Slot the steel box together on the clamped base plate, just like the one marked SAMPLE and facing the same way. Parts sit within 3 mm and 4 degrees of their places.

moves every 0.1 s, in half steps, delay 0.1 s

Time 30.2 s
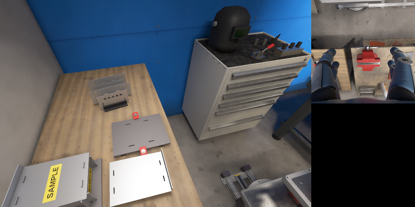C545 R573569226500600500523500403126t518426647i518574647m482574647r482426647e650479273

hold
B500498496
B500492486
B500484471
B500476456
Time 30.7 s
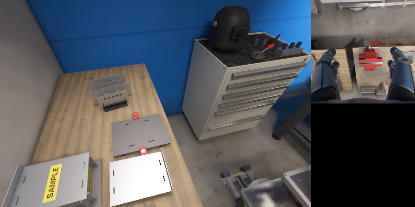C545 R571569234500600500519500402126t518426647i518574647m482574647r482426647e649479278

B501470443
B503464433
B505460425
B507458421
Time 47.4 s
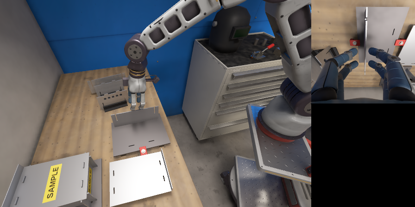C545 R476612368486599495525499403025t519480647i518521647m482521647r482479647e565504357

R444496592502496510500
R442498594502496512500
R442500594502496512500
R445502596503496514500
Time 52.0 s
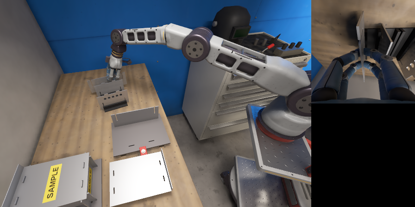C545 R435625436462592495534509407000t519494646i518506646m482506646r482494646e542560394

R502394502503502506500
R502386498503502508500
R504386491
R515406471498500498500
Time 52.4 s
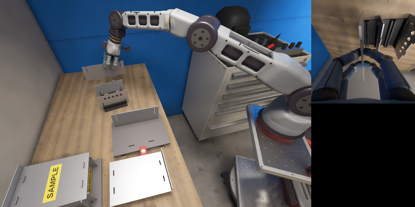C545 R435601435458591498532513406000t519494646i518506646m482506646r482494646e545547392

R529428448495498493500
R536460430497500492500
R541482425
R547496416500502498500
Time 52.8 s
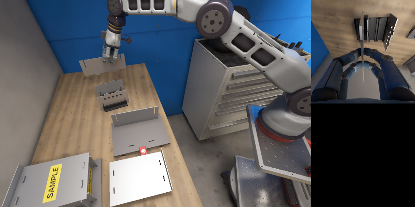C545 R442592423461592496533510406000t519494646i518506646m482506646r482494646e551529384

R554496407498504500500
R555496400498506500500
R557496400
R557494400500504500500
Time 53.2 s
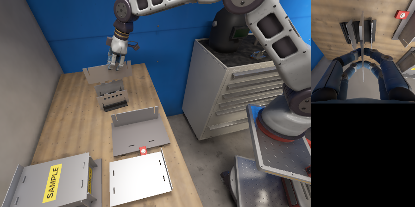C545 R451592406461592497530509405000t519494646i518506646m482506646r482494646e559514376

R557494400500506500500
R555496400498506498500
R555498400498504498500
R555498400498504500500
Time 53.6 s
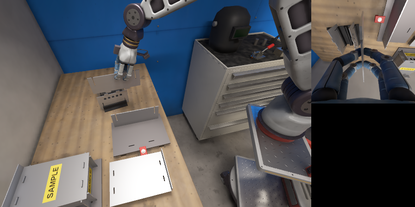C545 R463592386461592498526509404000t519494646i518506646m482506646r482494646e570501364

R554496398500504500500
R555496400500506500500
R555496400
R557496400498504500500
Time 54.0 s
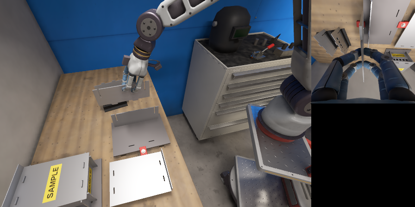C545 R475592363461592499523509403000t519494646i518506646m482506646r482494646e583491352

R555500400498504498500
R553516405500504498500
R549536412
R538566432
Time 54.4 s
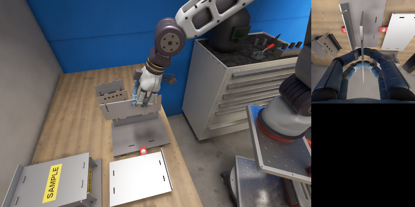C545 R486595344462592500520509402000t519494646i518506646m482506646r482494646e590488345

R526588456498500500500
R512602479
R507596493
R502582500
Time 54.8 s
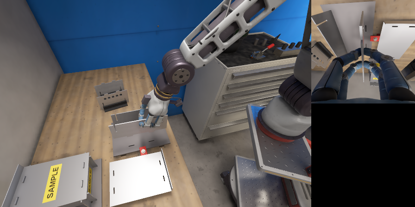C545 R489615338462592500520508402000t519494646i518506646m482506646r482494646e581492342

R502558500
R500530500
hold
hold
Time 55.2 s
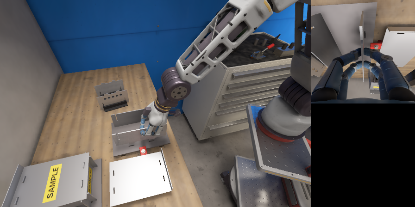C545 R489623338462592500520508402000t519494646i518506646m482506646r482494646e576495342

hold
hold
hold
R500498500
R500500500
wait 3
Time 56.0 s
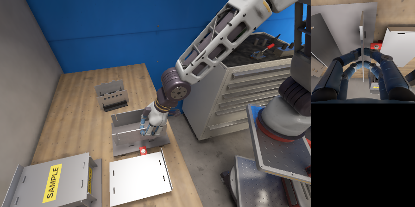C545 R489623338462592500520508402000t519494646i518506646m482506646r482494646e576495342

R502500500498500500500
R500504500492496501500
R498508500490494502500
R498510500492496501500
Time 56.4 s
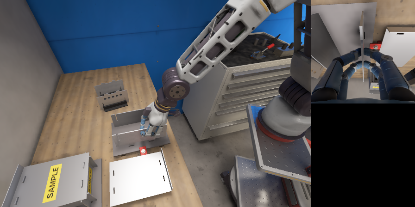C545 R489624338462592495522504403000t519494646i518506646m482506646r482494646e575496343

R500510500
R502506500
R500498500
hold
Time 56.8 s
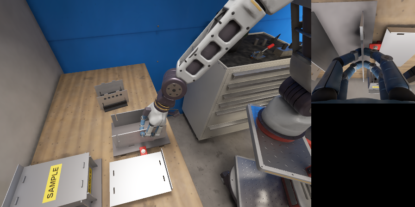C545 R489625338462592494523503403000t519494645i518506646m482506646r482494646e574496343

R500498500
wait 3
R502498500
R502498498
R501498496
R499498492
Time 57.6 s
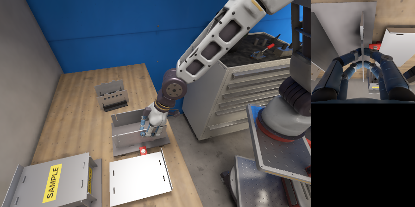C545 R489625338462592494523503403000t519494645i518506646m482506646r482494646e574496343

R498498490
R498498490
R501498492t500527482i500460468m500462472
R501500494
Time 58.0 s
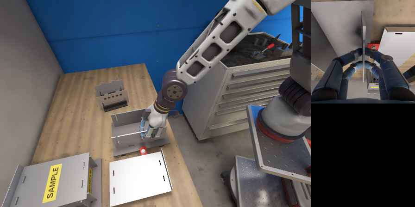C545 R489625336462592494523503403000t519494645i518506646m482506646r482494646e574496343

R502500498
R501502504
R499504508
R500508510
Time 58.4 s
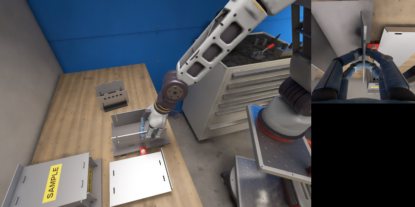C545 R489625336462592494523503403000t519494645i518506646m482506646r482494645e574496342

R499510506
R499512504
hold
hold
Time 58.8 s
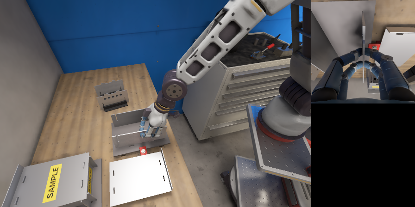C545 R489626337461592493523503403000t519495645i518507646m482506646r482494645e574496343

R500512502
Rr500537473
hold
R500508500
R500500500
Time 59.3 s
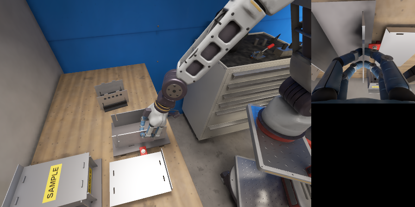C545 R489626337461592493523502403000t519495645i518506646m482506646r482494645e574496343

R500492502
R501486504
R501486506
hold
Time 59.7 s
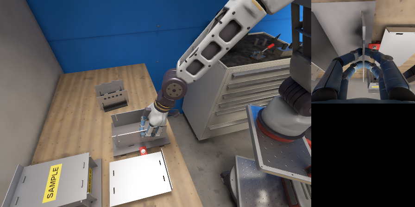C545 R489625337462592493523502403000t519495645i518506646m482506646r482494645e575496343

hold
R500496500
hold
hold
R500500502494498499500
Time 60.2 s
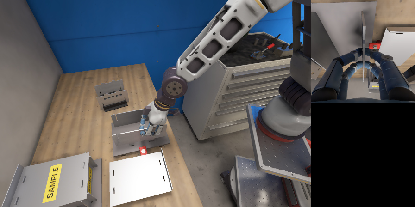C545 R489624338462592494523503403000t519494645i518506646m482506646r482494645e575496344

R500504502489496498500
R498506502492496499500
R500508498
R500506500
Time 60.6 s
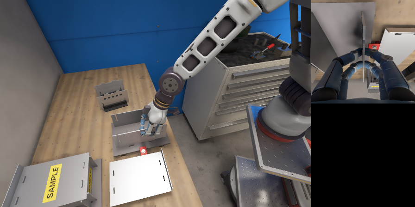C545 R489625338463592489525498403000t519494645i518506646m482506646r482494645e574496345

R500498500
hold
R500498500
hold
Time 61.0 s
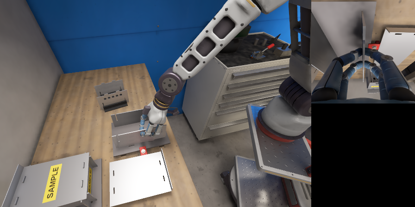C545 R489625338463592489525498403000t519494645i518506646m482506646r482494645e574496345

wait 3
R500498498498500500500
R501498494
R499498492
R501498492t499526484m500462471r500537474
R499498492t499526483i500459467
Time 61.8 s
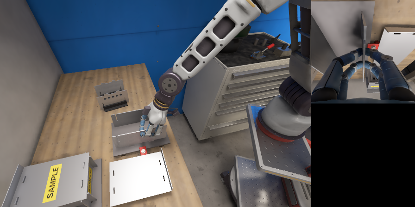C545 R489625337463592488525497403000t519494645i518506646m482506646r482494645e574497345

R501500492
R501500492
R502500498
R501502504
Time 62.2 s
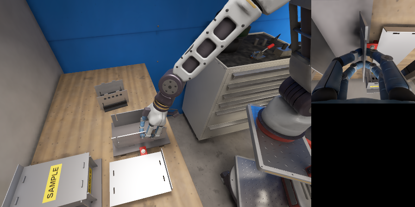C545 R489625336463592488525498403000t518494645i518506646m482506646r482494645e574497344

R499504508
R499508508
R499510506
R499512504
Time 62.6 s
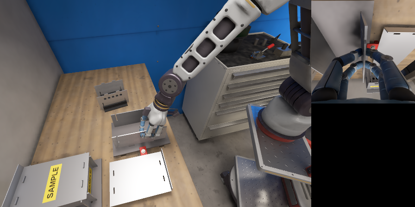C545 R489626337463592488525497403000t518494645i518506646m482506646r482494645e574497345

R498512502
hold
hold
R498502500
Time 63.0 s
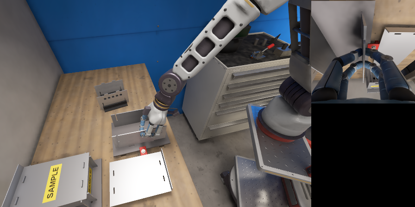C545 R489626337462592488525497403000t518494645i518506646m482506646r482494645e573497345

R498494500
R500488502
R501484504
R501486504
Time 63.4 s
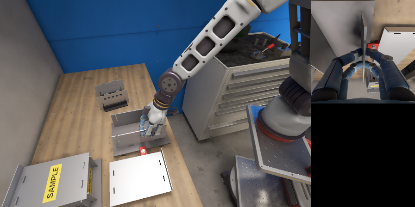C545 R489625338463592488525497403000t518494645i518506646m482506646r482494645e574496345

hold
hold
hold
R502502502498500500500
R503506504494498499500
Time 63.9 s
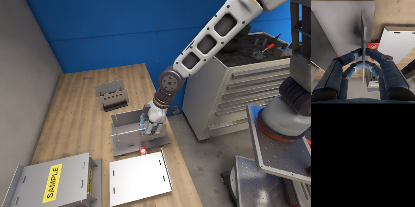C545 R489624338463592487525497403000t518494645i518506646m482506646r482494645e575496345

R503508504
R500508500
R500506498
R500498500
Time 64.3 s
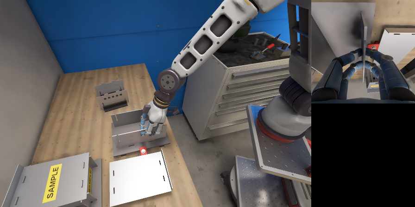C545 R489625338464592485526495404000t518494645i518506646m482506646r482494645e574497346

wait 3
Rt501526484m500461470r500536474
hold
hold
R500498498
hold
R499498494
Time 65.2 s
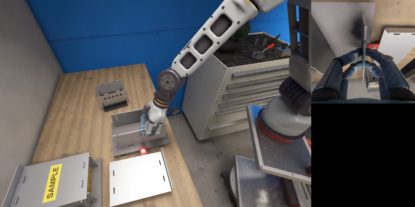C545 R489625338464592485526495404000t519494645i518506646m482506646r482494645e574497346

R499498492
R500498490
R501498492
R501498492
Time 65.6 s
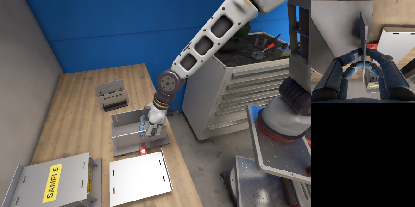C545 R489625337464592485526495404000t519494645i518506646m482506646r482494645e574497346

R501500494
R500500498
R501500504
R499502508
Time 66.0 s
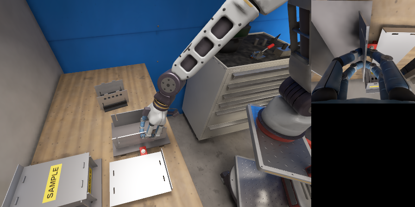C545 R489626336464592486526495404000t519494645i518506646m482506646r482494645e573497345

R499504508
R499506506
R501504504
R500502502
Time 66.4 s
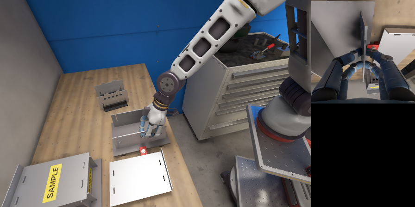C545 R489627337464592485526494404000t519494645i518506646m482506646r482494645e572497346

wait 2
R500502500t500515492i500474484m500476485r500522488
R500500500t500501499i500497499m500497499r500502499
Rt500499500i500501500m500501500r500499500
R500498500
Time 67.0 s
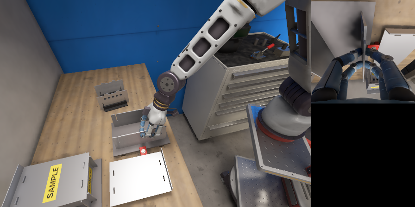C545 R489627338464592485526494404000t519493646i518507647m482507646r482493646e572498346

Rt500500499
Rt500499499i500500499m500500499r500500499
Rt500496499i500503499m500503499r500497499
Rt500490501i500510500m500510500r500491500
Ri500510500r500489500
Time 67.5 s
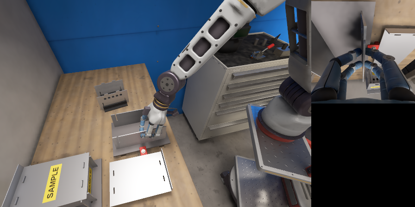C545 R489627338464592485526494404004t519489645i518510646m482510646r482490645e572497346

Rt500495501i500507500r500493501
Rm500503500
R500486500t500497500i500503500m500503500r500497501
R500462500m500503500
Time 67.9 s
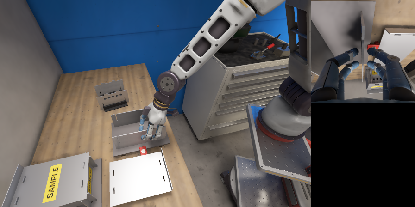C545 R489627338464592485526494404020t519482646i518518646m482518646r482482646e572497346

R497434507
R489414516
R475424541502500498500
R454456572504498497500
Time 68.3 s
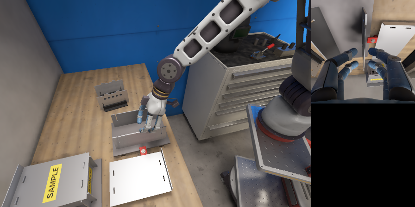C545 R488613340463592485526495404025t519479646i518521646m482521647r482480647e579493347

R440488594506498497500
R435498601506496497500
R435500601508496497500
R436502603507496495500
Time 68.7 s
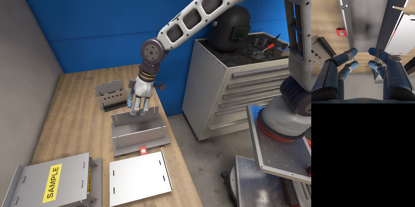C545 R476610358466593487528497404025t519479646i518521646m482521647r482479647e575496353

R437502601507496495500
R437500601508496497500
R437500601509496496500
R435500601509496496500
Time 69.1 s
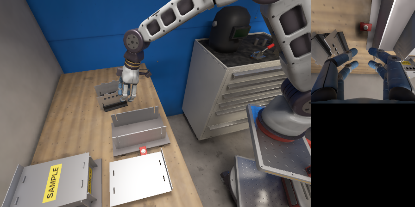C545 R463610379470595491531501405025t519479646i518521646m482521647r482479647e564505362

R435502601508496497500
R435500601508496499500
R437500601508498499500
R437502599508498499500
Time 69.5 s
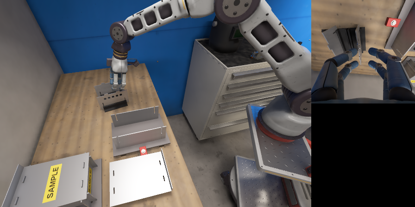C545 R450610400473596495534505406025t519479646i518521646m482521647r482479647e554519372

R440504593506498499500
R446508583506498499500
R459518567504498499500
R472532546
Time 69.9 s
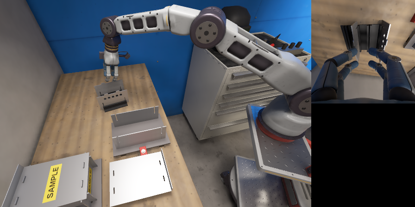C545 R438611419475597499535508407025t519479646i518521646m482521647r482479647e541547383

R483534528
R490520512
hold
hold
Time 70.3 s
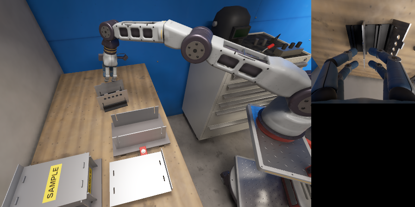C545 R436616423475597499536508407025t519479646i518521646m482521647r482479647e539557386

R498522498i500499500m500499500r500502500
R498544498t500504500i500496500m500495500r500505500
R500560498
R500552500i500496500m500495500r500505500
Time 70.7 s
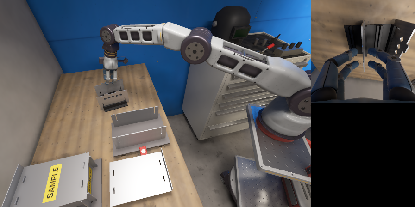C545 R436622423474597499536508407022t519481646i518519646m482519647r482482647e538558386

R500542500t500504500i500495500m500495500r500505500
R500530500m500495500r500505500
R500514500t500504501i500495500m500495500r500505500
Rt500504501i500495500m500495500r500505500
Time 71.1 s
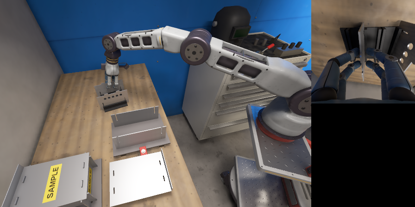C545 R436629423474597499536508407012t519486646i518514646m482513647r482488647e538559386

Rt500504500i500495500m500495500r500505500
Rt500506500i500495500m500495500r500506500
Rt500506500i500495500m500495500
Ri500495500m500499500r500501500
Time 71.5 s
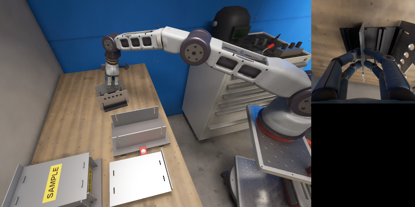C545 R436630423474597499536508407002t519491647i518509647m482509647r482492647e538560386

Rt500505497i500491496m500490495r500510495
Rt500516490i500475485m500474484r500527484
Rt500526482i500463472m500461472r500539471
Rt500528481i500461470m500460470r500541468
